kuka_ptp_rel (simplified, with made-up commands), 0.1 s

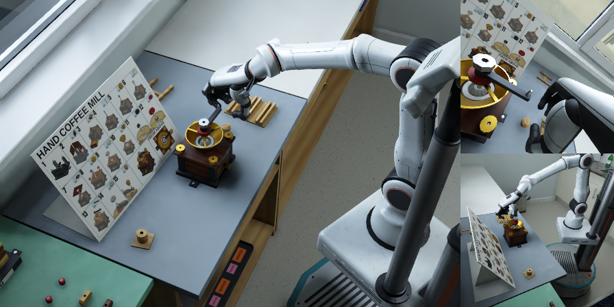R joints -12 4 116 -1 27 -16, 612 153 80, 1 0 -100, 96 28 1, 23, tips 23 35 155, 24 98 157, 9 62 106, -14 57 94, -31 56 84. Torso joints 346. Base. Camera -442 979 1389, 52 -42 -74, -63 -78 -1

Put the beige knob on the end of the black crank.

PTP_REL {A1 -0.05, A2 0.61, A3 0.33, A4 0.43, A5 -1.09, A6 0.15}
GRIP(23.6)
